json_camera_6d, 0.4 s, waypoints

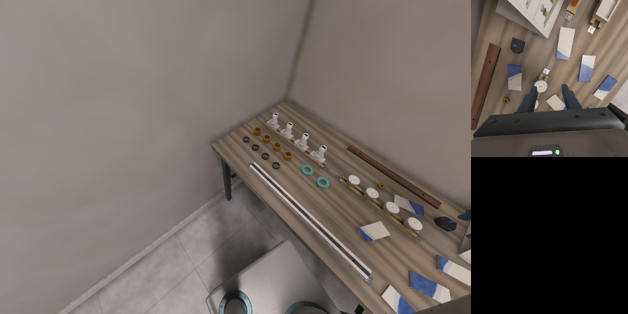R 700 208 503, 5 64 77, -35 73 -59, 49. Base. Head 60 54. Camera 717, 0 -58 -81
{"arm": {"position": [0.700, 0.208, 0.503], "rotation": [0.936, 0.236, -0.263, -0.349, 0.730, -0.588], "gripper": 0.049}, "base": [0.000, 0.000, 0.000], "head": [1.051, 0.949]}

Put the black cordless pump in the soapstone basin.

{"arm": {"position": [0.803, 0.223, 0.627], "rotation": [0.762, 0.396, -0.512, -0.634, 0.616, -0.468], "gripper": 0.049}, "base": [0.000, 0.000, 0.000], "head": [1.051, 0.949]}
